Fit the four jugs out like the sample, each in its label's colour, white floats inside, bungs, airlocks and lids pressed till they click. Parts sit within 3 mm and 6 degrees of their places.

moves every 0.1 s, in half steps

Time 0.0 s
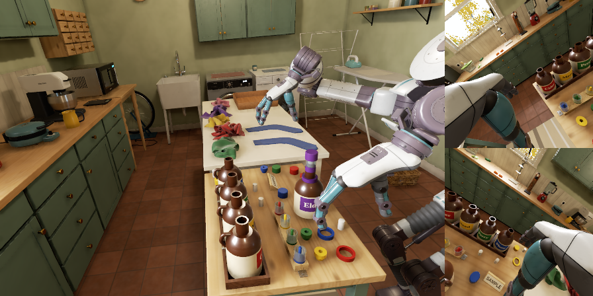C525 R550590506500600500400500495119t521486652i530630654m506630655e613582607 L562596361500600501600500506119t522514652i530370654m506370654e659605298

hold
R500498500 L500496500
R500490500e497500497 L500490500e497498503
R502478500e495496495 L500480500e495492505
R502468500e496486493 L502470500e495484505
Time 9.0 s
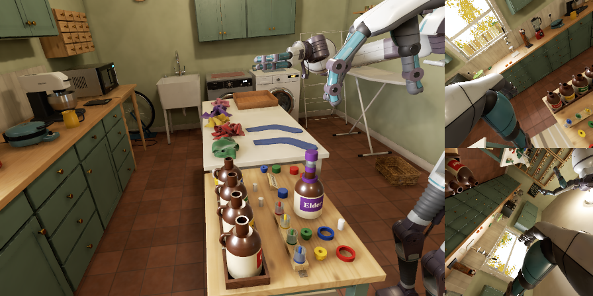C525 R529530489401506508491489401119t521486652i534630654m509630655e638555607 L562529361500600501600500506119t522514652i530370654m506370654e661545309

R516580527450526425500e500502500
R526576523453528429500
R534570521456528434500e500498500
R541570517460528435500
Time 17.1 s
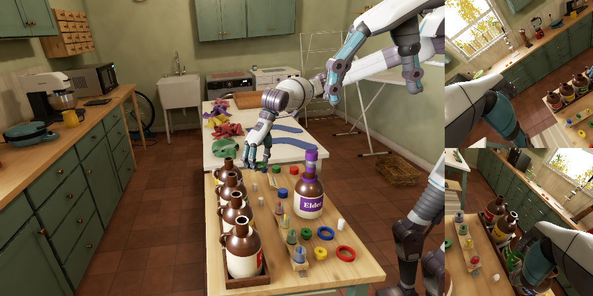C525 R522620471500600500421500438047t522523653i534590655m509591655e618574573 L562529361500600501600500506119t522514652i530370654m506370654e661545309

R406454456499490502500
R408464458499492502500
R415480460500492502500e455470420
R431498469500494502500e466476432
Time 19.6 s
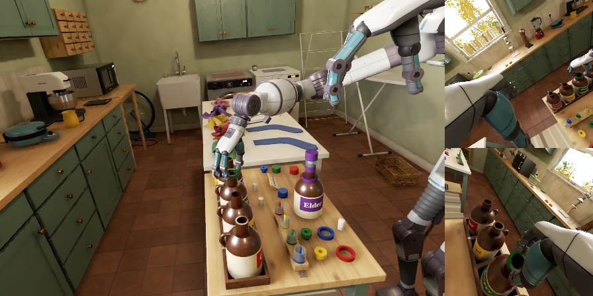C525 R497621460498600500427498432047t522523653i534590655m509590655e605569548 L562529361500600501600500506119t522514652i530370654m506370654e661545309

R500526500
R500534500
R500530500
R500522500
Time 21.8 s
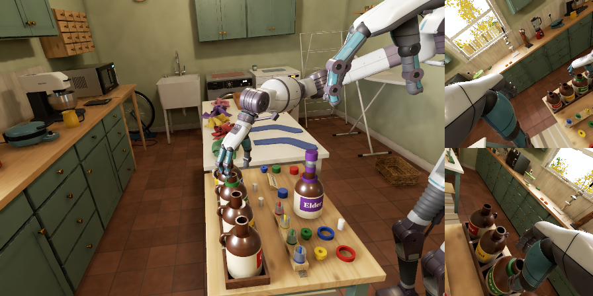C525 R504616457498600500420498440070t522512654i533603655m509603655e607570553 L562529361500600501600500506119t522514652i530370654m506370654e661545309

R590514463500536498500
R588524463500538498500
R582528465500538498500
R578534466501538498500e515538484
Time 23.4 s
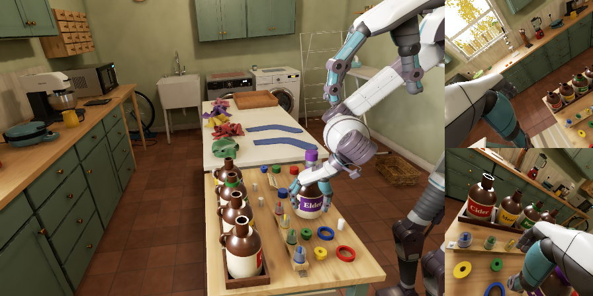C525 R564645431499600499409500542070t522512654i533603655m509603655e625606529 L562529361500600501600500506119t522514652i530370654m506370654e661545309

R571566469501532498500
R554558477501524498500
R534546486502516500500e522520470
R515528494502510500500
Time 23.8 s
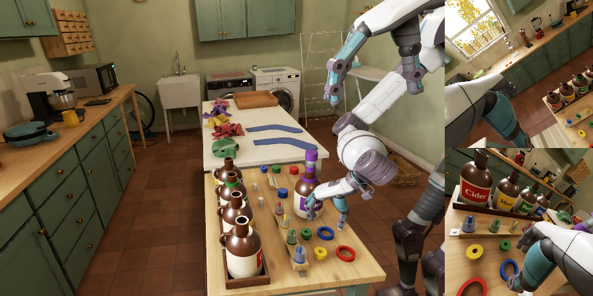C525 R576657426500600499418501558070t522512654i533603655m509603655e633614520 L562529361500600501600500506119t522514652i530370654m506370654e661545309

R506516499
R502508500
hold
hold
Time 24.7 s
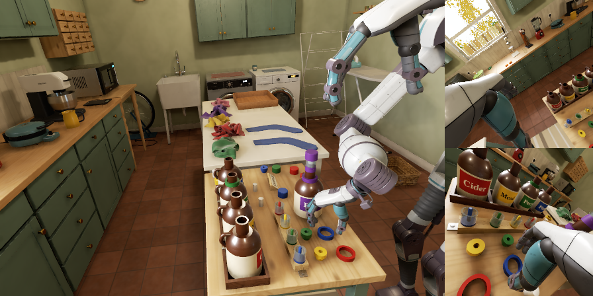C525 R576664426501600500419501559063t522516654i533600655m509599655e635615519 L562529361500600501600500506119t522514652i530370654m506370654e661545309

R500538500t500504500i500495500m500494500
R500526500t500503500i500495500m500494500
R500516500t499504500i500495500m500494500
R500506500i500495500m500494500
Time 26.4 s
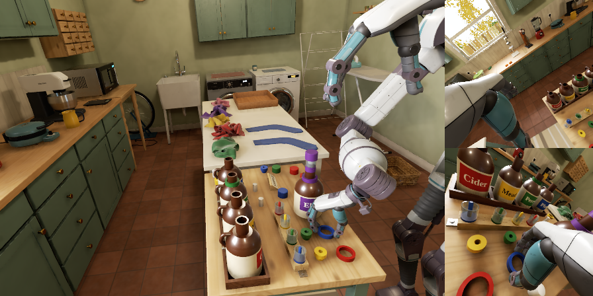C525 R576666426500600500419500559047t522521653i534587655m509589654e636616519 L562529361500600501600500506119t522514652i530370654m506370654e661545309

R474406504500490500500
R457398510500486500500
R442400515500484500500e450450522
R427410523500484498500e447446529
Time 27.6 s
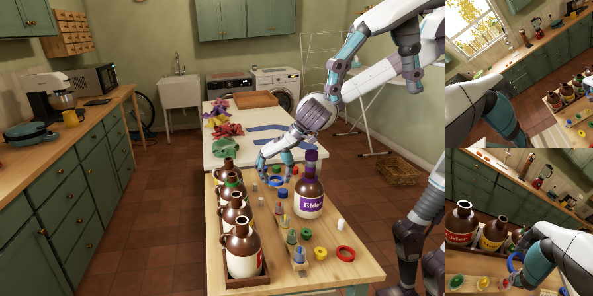C525 R532621446500600500403500526047t522521653i534587654m509589654e613587540 L562529361500600501600500506119t522514652i530370654m506370654e661545309

R412468572500480500500
R413472577500480500500e490458554
R416476581499480502500e492460555
R419480586499480502500e498466554
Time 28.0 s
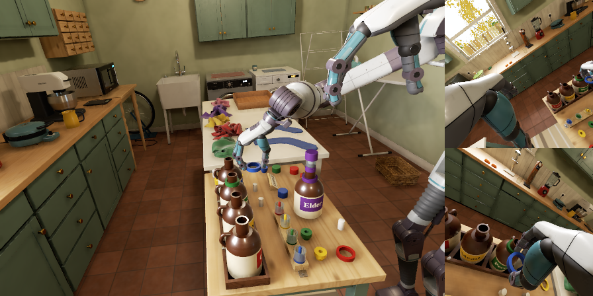C525 R515614462500600500401500511047t522521653i534587654m509589654e611579550 L562529361500600501600500506119t522514652i530370654m506370654e661545309

R422488590498482500500e501472549
R425494595498484500500
R432502598498486500500
R446510586500488502500
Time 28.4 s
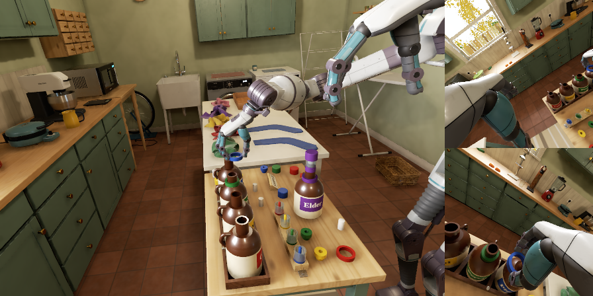C525 R500612481500600500400500499047t522521653i534587654m509589654e611574559 L562529361500600501600500506119t522514652i530370654m506370654e661545309

R460516569500490502500
R479520542
R490518521
R497512505
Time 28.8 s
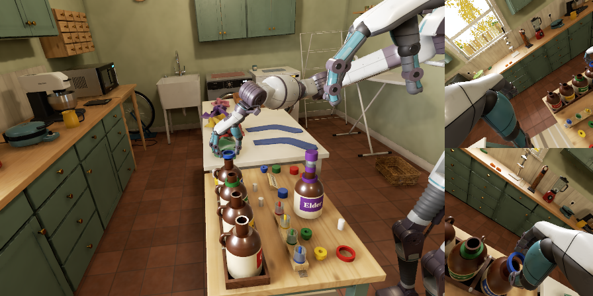C525 R494616491500600500400500495047t522521653i534587654m509589654e612573562 L562529361500600501600500506119t522514652i530370654m506370654e661545309

R498506500500498500500
hold
hold
hold
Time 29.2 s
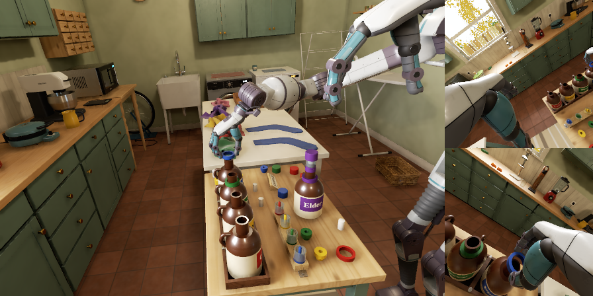C525 R494616491500600500400500494047t522521653i534587654m509589654e612574562 L562529361500600501600500506119t522514652i530370654m506370654e661545309

hold
hold
R502506501500500502500
R502512501503500503500
R502514501
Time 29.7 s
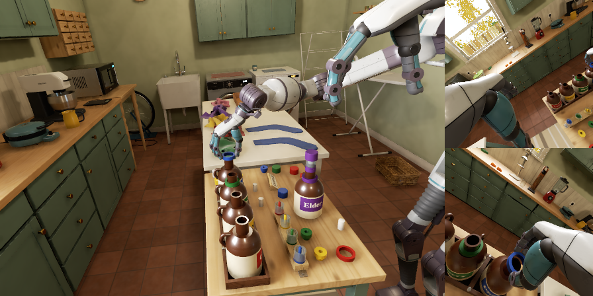C525 R494618491498600501400498494047t522521653i534587654m509589654e613574563 L562529361500600501600500506119t522514652i530370654m506370654e661545309

R500510498
R500508498
R500512500
R500508500
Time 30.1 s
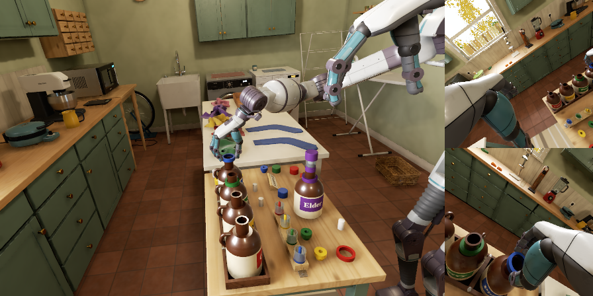C525 R494620491498600501400498494047t522521653i534587654m509589654e613575562 L562529361500600501600500506119t522514652i530370654m506370654e661545309

R500506502
R500502500t502520497m499489497
hold
hold
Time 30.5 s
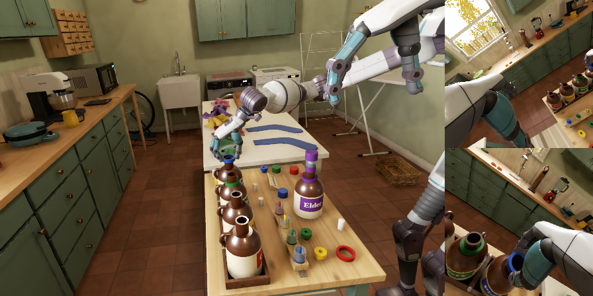C525 R494620491498600501400498494047t522521653i534587654m509589654e613576562 L562529361500600501600500506119t522514652i530370654m506370654e661545309

hold
R500512500e500498502
R500526500
R500534502
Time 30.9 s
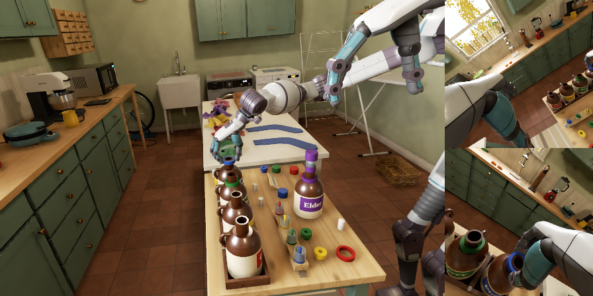C525 R494624491498600501400498494047t522521653i534587654m509589654e613576562 L562529361500600501600500506119t522514652i530370654m506370654e661545309

R500532500
R500522500
R500514500
R500506500
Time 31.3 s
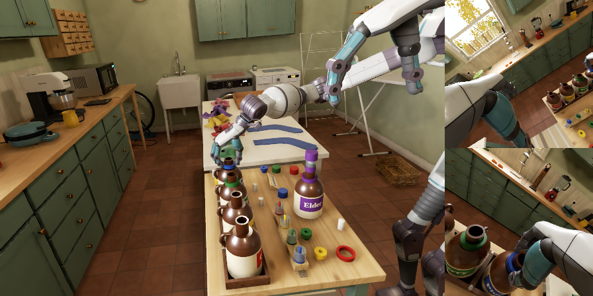C525 R494628491498600501400498494047t522521653i534587654m509589654e614578562 L562529361500600501600500506119t522514652i530370654m506370654e661545309

R500504500
hold
hold
hold
R500502500t501515498i499494499m500492498
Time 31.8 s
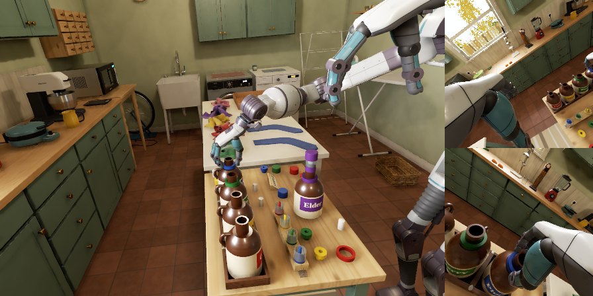C525 R494628491498600501400498494047t522521653i534587654m509589654e614578561 L562529361500600501600500506119t522514652i530370654m506370654e661545309

Rt500505500i500498500m500497500
R500504500t500499500i500501500m500501500
hold
Ri500501500
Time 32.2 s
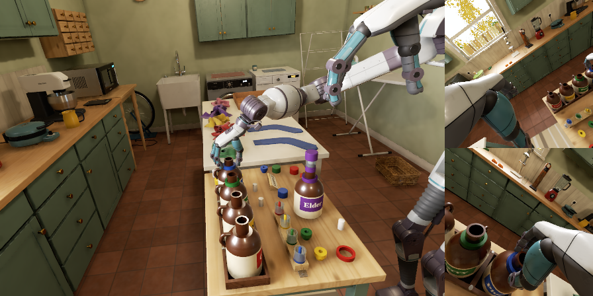C525 R494629491498600501400498494050t522518654i534589655m509590655e614578561 L562529361500600501600500506119t522514652i530370654m506370654e661545309

R500496500t500499500i500501500m500501500
R500474500t500498500i500503500m500503500
R500452502t500494500i500509500m500509500
R501436506500502500500t500492500i500512500m500512500
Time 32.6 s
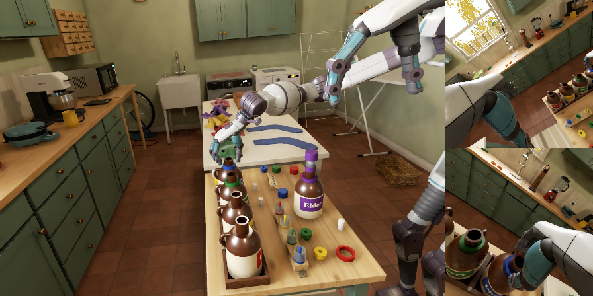C525 R494622492498600501400498494059t522515654i534594655m509596655e614577562 L562529361500600501600500506119t522514652i530370654m506370654e661545309

R505442513t499494500i500511500
R507468531500504498500t499498500e504482528
R510500551500504498500t500501500
R515536573500506498500
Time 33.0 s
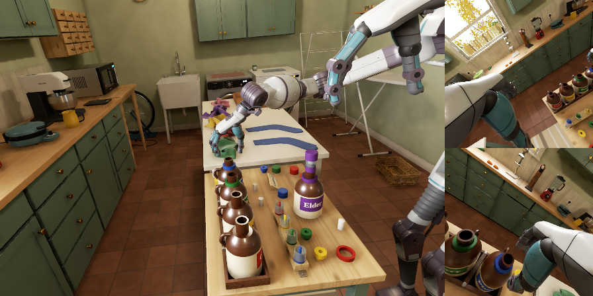C525 R496618499499600501400499497071t522512654i534603655m509603655e615573567 L562529361500600501600500506119t522514652i530370654m506370654e661545309

R519562582498508499500t500501500
R519578584498510500500
R518584580500510500500
R517588574500510500500e537524535
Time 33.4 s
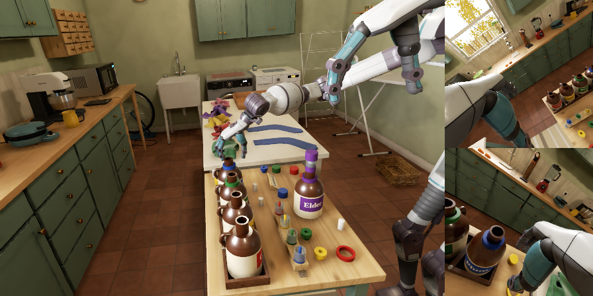C525 R500634515499600500400499503070t522512654i534603655m509603655e623579576 L562529361500600501600500506119t522514652i530370654m506370654e661545309

R517590572500512500500e536522531
R516592568500510500500
R514590562500508500500
R511576549500506500500
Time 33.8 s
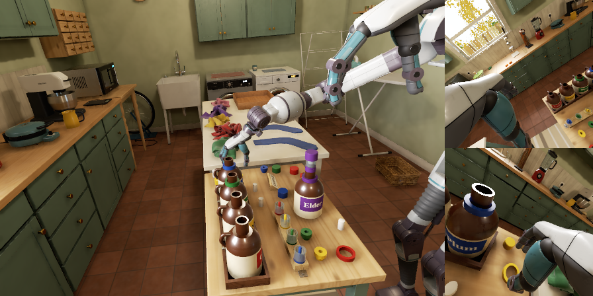C525 R503652529499600500400499510070t522512654i534603655m509603655e630584581 L562529361500600501600500506119t522514652i530370654m506370654e661545309

R507556531500504500500
R504532516
R504518507500502500500
R500508502
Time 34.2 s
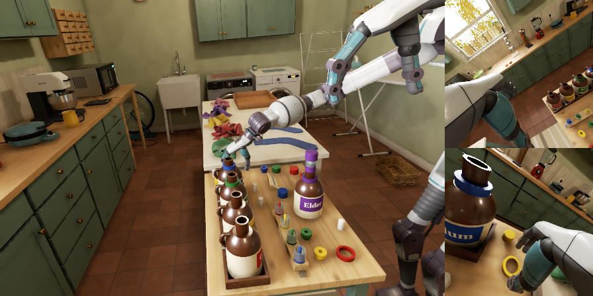C525 R504658532499600500401499512070t522512654i534603655m509603655e633587581 L562529361500600501600500506119t522514652i530370654m506370654e661545309

hold
hold
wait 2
R498518499t500503500i500497500m500496500
R496536499t500505500i500495500m500495500
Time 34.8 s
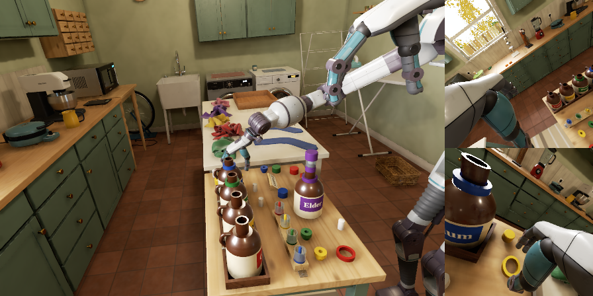C525 R504659532499600500401499512069t522513654i534603655m509602655e632587581 L562529361500600501600500506119t522514652i530370654m506370654e661545309

R498546499m500495500
R496538501t500504500i500495500m500495500
R498526500t500504500i500495500m500495500e499504496
R502518501i500495500m500495500e500500498
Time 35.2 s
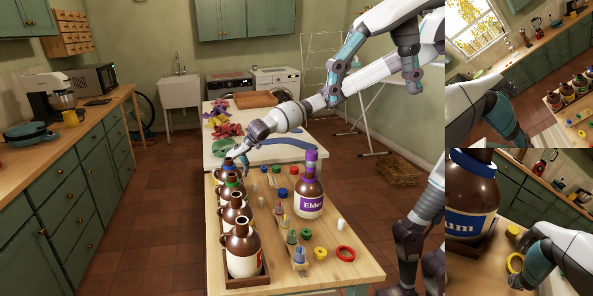C525 R503668532500600500401500512056t522518654i534595655m509595655e632590578 L562529361500600501600500506119t522514652i530370654m506370654e661545309

R502508500t500504500i500495500m500495500
R500502500t500504500i500495500m500495500
Rt500504500i500495500m500495500
Rt500501500i500499500m500499500
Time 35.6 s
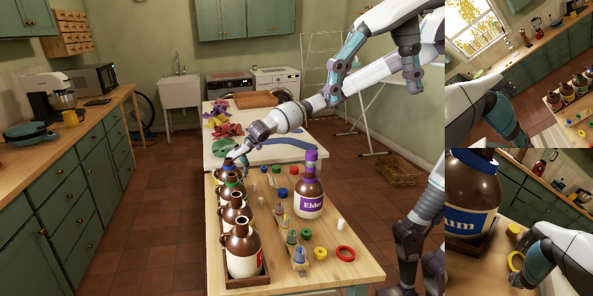C525 R503668532499600500401499512050t522520654i534591655m509591655e632590577 L562529361500600501600500506119t522514652i530370654m506370654e661545309

Rt500508499i499496499m500497499
Rt500515498i499494499m500495498
Rt501519496i499492498m500492497
Rt501518497
Rt501519497i499489499m500490498
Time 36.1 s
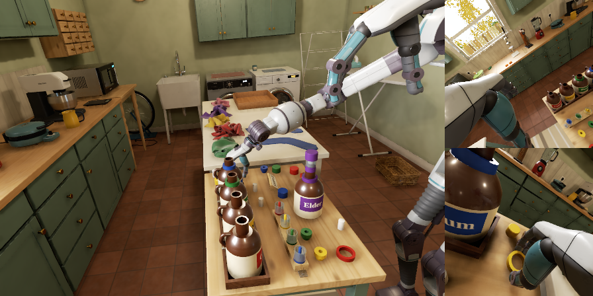C525 R503668532499600500401499512047t522523653i534591654m509590654e632590577 L562529361500600501600500506119t522514652i530370654m506370654e661545309

Rt501518497i499489499
hold
R502490500
R503468497
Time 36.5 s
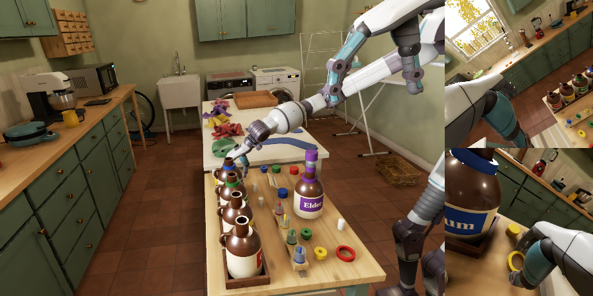C525 R503668532499600500401499512047t522522653i534590655m509590655e632590578 L562529361500600501600500506119t522514652i530370654m506370654e661545309

R511440487500498500500
R527420473
R543418455500496500500
R552422439e508484527
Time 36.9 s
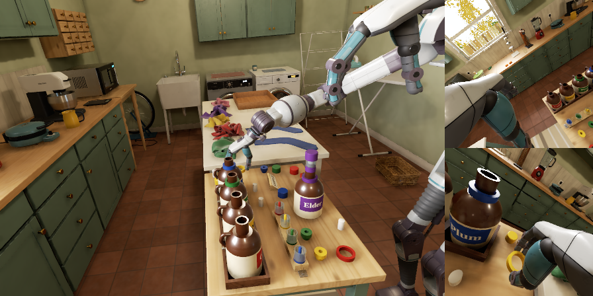C525 R508653527499600500401499510047t522522653i534590655m509590655e634587583 L562529361500600501600500506119t522514652i530370654m506370654e661545309

R554430430500496498500e502486516
R552436422500496498500e495490505
R548440415500494498500
R545442410500494498500
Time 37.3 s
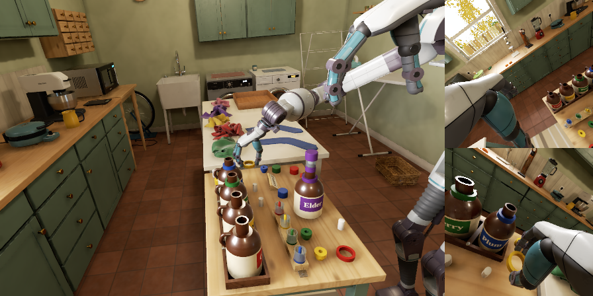C525 R518640512499600500400499507047t522522653i534590655m509590655e634585585 L562529361500600501600500506119t522514652i530370654m506370654e661545309

R540444405500494498500
R532448400
R523452396500496498500e462498449
R515454394500494498500e456496442
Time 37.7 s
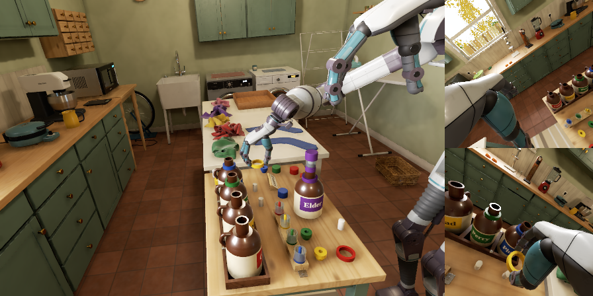C525 R525630492499600499400499504047t522522653i534590655m509590655e629586578 L562529361500600501600500506119t522514652i530370654m506370654e661545309

R505454396502494500500e454494435
R500462393501494498500e454496424
R489462392500494500500e453492419
R479464392e451488413
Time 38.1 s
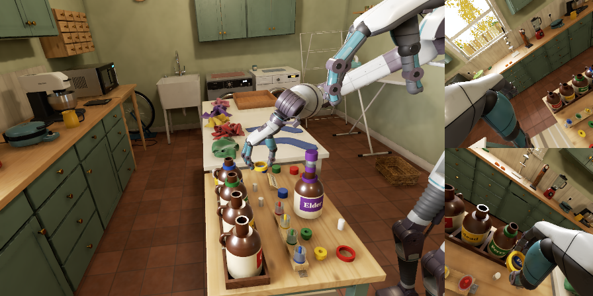C525 R525621470500600500400500500047t522522653i534590655m509590655e619585563 L562529361500600501600500506119t522514652i530370654m506370654e661545309

R471470394500496500500e454486408
R460472396500496500500e455480404
R450476399500494500500e459476401
R443482402e460474398
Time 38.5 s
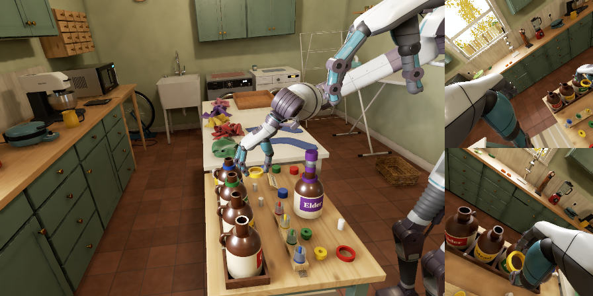C525 R517615449500600500400500497047t522522653i534590655m509590655e610581543 L562529361500600501600500506119t522514652i530370654m506370654e661545309

R438490408499496502500e466472399
R431494415499496502500
R437500430 L500498500500500500500
R450510452
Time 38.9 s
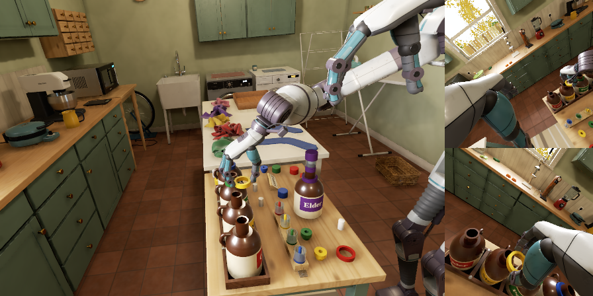C525 R504613432501600500400501495047t522522653i534590655m509590655e603574523 L562529361500600501600500506119t522514652i530370654m506370654e661545309

R469518472
R481512490
R491508498499498502500
hold
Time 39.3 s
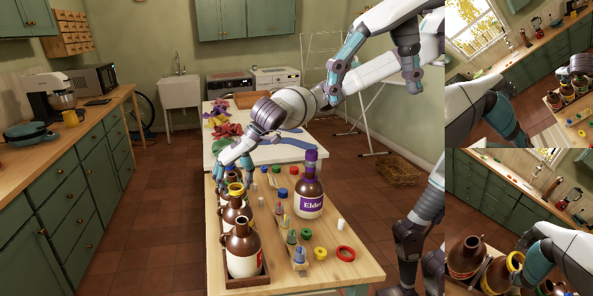C525 R500616428500600499400500494047t522522653i534590655m509590655e603573516 L562529361500600501600500506119t522514652i530370654m506370654e661545309

R500504502
hold
hold
hold
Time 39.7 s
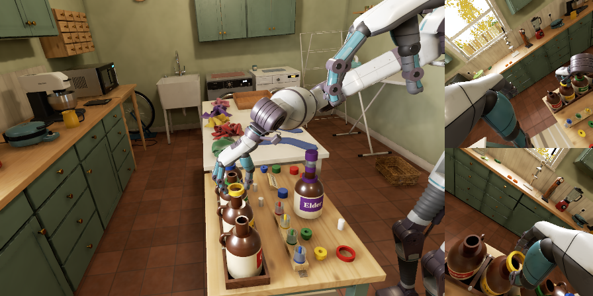C525 R500617428500600499400500494047t522522653i534590655m509590655e603573517 L562529361500600501600500506119t522514652i530370654m506370654e661545309

hold
R500506500500500502500
R500512498501500504500
R501516498
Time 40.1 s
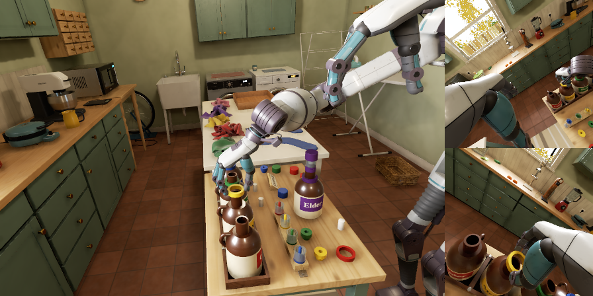C525 R500618428498600499400498494047t522522653i534590655m509590655e603574517 L562529361500600501600500506119t522514652i530370654m506370654e661545309

R500512500
R500510500
R500510500t502518497i499490498m500491497
R502510500
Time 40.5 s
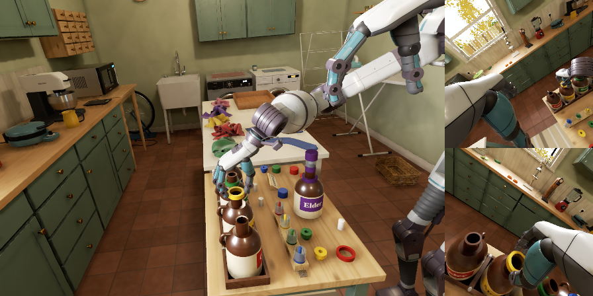C525 R500620428498600500400498494047t522522653i534590655m509590655e604575517 L562529361500600501600500506119t522514652i530370654m506370654e661545309

R500506500
hold
hold
hold
R500512500
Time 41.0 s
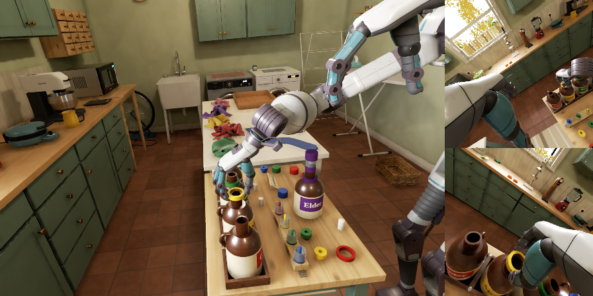C525 R500621428498600500400498494047t522522653i534590655m509589655e604575516 L562529361500600501600500506119t522514652i530370654m506370654e661545309

R500526500
R500534500
R500530500
R500522500e500502500
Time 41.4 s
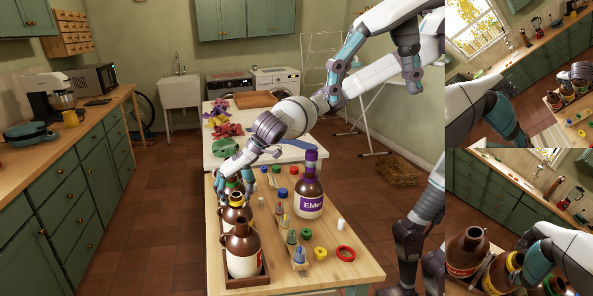C525 R500627428498600500400498494047t522522653i534590655m509589655e605577516 L562529361500600501600500506119t522514652i530370654m506370654e661545309

R500516500
R500506500
hold
R502502500
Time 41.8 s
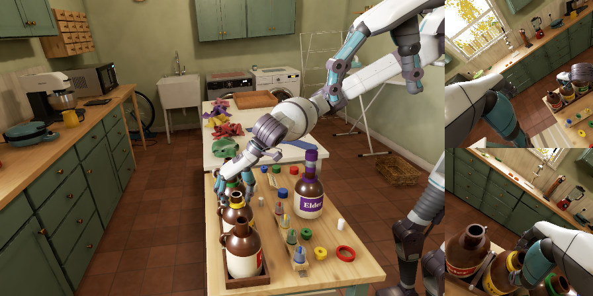C525 R500628428498600500400498494047t522522653i534590655m509589655e605577516 L562529361500600501600500506119t522514652i530370654m506370654e661545309

hold
hold
hold
R498502500t501514498i499492498m500493498
Rt500505500i500497500m500498500
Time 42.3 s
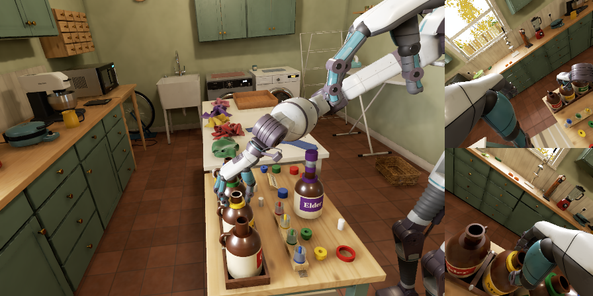C525 R499629428498600500400498494047t522522653i534590655m509589655e605578516 L562529361500600501600500506119t522514652i530370654m506370654e661545309

R500502500t500499500i500501500m500501500
hold
Ri500501500m500501500
R500498500t500500499i500501500m500501500
R500478500t500498500i500503500m500503500
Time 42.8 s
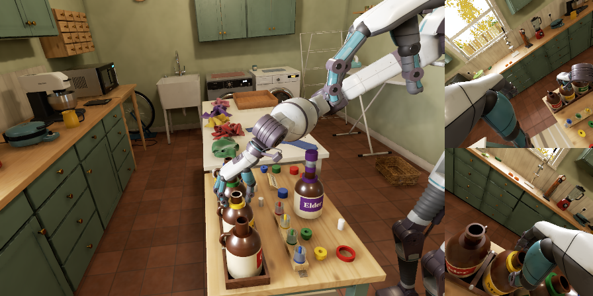C525 R500629428498600500400498494051t522520653i534592655m509591655e605578516 L562529361500600501600500506119t522514652i530370654m506370654e661545309

R502456500t500494500i500509500m500509500
R506436499500498500500t500491500i499510499m500511499
R518436496500494500500t499493500i499509500m500509500
R542448488500490500500t499497500i500504500
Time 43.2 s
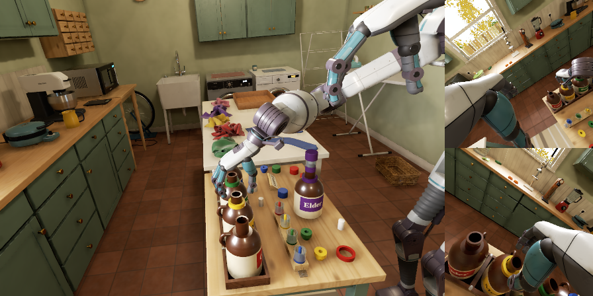C525 R501618427498600499400498492069t522512653i534602655m509602654e604575518 L562529361500600501600500506119t522514652i530370654m506370654e661545309

R567464480501486498500m500502500e502506534
R590486473501480498500t500501500e509516539
R600498473500476498500e515524540
R608512469500474498500e521532536
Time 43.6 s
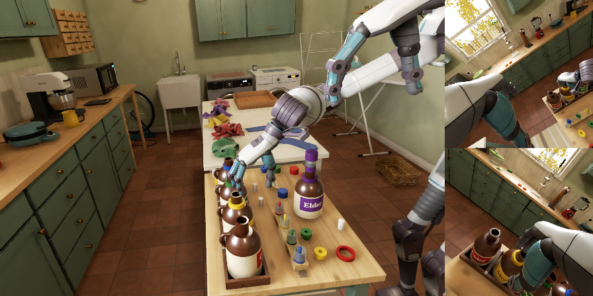C525 R517614422498600499402498479071t521512653i534604655m509604655e605578525 L562529361500600501600500506119t522514652i530370654m506370654e661545309

R608520471500474498500e520534532
R608530469501472498500e521534528
R602532470500470498500e522532526
R601538468499468496500e523530521
